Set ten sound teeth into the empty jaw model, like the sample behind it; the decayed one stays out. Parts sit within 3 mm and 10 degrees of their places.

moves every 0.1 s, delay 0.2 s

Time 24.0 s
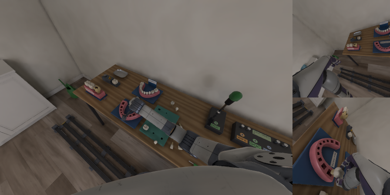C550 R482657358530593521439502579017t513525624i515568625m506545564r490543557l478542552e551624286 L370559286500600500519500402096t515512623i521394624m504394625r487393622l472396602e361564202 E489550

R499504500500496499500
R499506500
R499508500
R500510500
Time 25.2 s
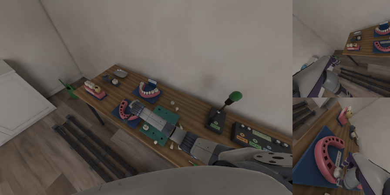C550 R481665358530593522436503577016t513525624i516568625m506545564r490543557l479542552e552625284 L370559286500600500519500402096t515512623i521394624m504394625r487393622l472396602e361564202 E489550

Rt501507498
R501501501
hold
hold
Rt500506499i500495499
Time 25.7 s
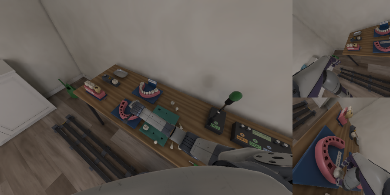C550 R481666358530593522436502577017t513525624i516567625m506545564r490543557l479542552e552625284 L370559286500600500519500402096t515512623i521394624m504394625r487393622l472396602e361564202 E489550

R500501500t500502500i500498500
Rt500499500i500501500
Rt500497500i500503500
Rt500496500i500504500
hold
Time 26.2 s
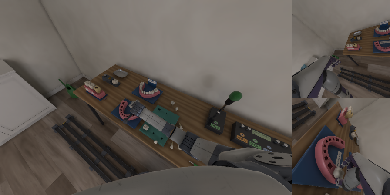C550 R481666358530593522436502577018t513524624i515568625m506545564r490543557l479542552e552625284 L370559286500600500519500402096t515512623i521394624m504394625r487393622l472396602e361564202 E489550

Ri500502500m500499503r500500502l500499501
Rt501498500i500502500m500499506r500498504l500498503
Rt502499500m500500506r500500504l500499502
Ri500502500m500500506r500498505l501498503
